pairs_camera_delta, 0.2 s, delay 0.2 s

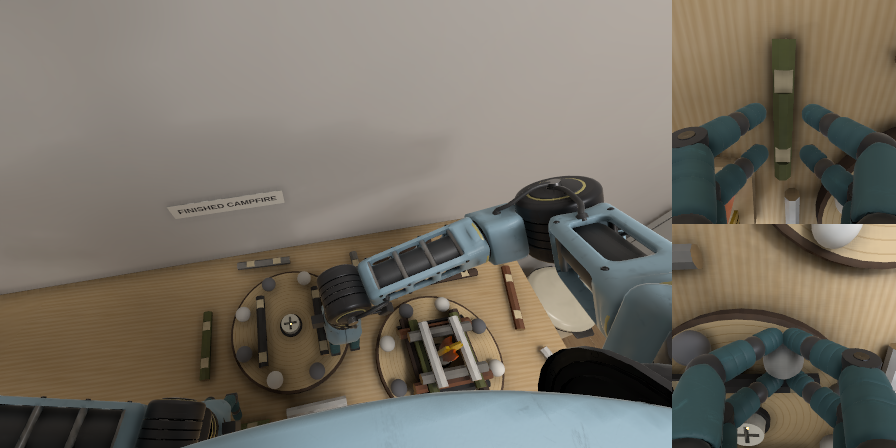R 10 222 630, 0 55 84, 18 82 -54, 0, tips 19 -8 130, 19 7 130, -19 9 130, -19 -8 130. L -195 368 546, 0 55 84, -15 -83 54, 26, tips 18 21 131, 19 -21 131, -19 -21 131, -19 21 131. Base. Camera 1463, 0 -55 -84

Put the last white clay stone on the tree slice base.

R: position x=+0 y=+5 z=+6 rotation rx=+0.0 ry=-0.2 rz=-0.1 thumb thumb_x=+0 thumb_y=+3 thumb_z=-1 index index_x=+0 index_y=-9 index_z=-4 middle middle_x=+0 middle_y=-7 middle_z=-3 ring ring_x=+0 ring_y=+8 ring_z=-4 | L: position x=+0 y=+0 z=+0 rotation rx=+0.0 ry=-0.1 rz=+0.0 grip=-1 thumb thumb_x=+0 thumb_y=+0 thumb_z=+0 index index_x=+0 index_y=-1 index_z=+0 middle middle_x=+0 middle_y=+0 middle_z=+0 ring ring_x=+0 ring_y=+0 ring_z=+0 | base forward=+0 left=+0 turn_left=+0.0
